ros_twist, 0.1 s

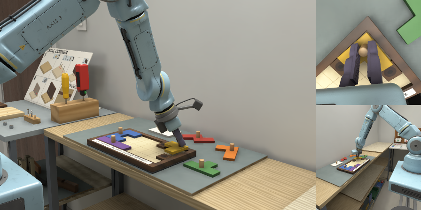R 622 -95 59, 40 -22 -89, -48 -88 0, 13. Base. Camera -116 -781 413, 66 71 -23, 73 -68 1

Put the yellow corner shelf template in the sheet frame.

twist: {linear: {x: 0.007, y: -0.004, z: -0.010}, angular: {x: 0.00, y: 0.00, z: 0.09}}
gripper: {position: 0.010}
cmd_vel: {linear: {x: 0.000, y: 0.000}, angular: {z: 0.00}}
